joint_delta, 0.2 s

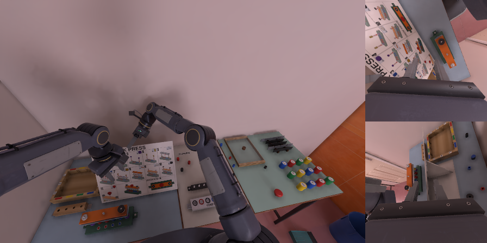R joints -18 75 18 34 14 84 -52, 553 175 274, -37 66 -65, 87 0 -50, 36. L joints 16 11 31 111 -27 68 -99, 380 202 302, 0 0 -100, -81 59 0, 40. Torso joints 570. Base. Camera 57 -14 812, 76 -14 -64, -18 -98 0

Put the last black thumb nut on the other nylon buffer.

R509488501553500464486500 L500500500500500500500501 B500500500
